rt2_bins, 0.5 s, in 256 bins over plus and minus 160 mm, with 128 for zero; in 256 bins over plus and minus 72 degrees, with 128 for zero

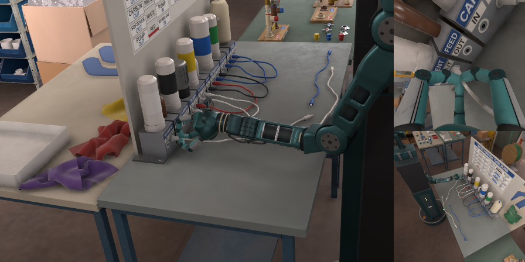R -13 -615 44, 1 -86 -50, -1 50 -86, 3, tips 0 -6 133, 10 6 136, -10 6 137. Base. Camera 1211 -18 850, -79 -35 -50, -33 94 -12

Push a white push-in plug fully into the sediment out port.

0 112 157 159 130 156 146 218 128 114 134 145 138 137 111 139 137 128 128 128
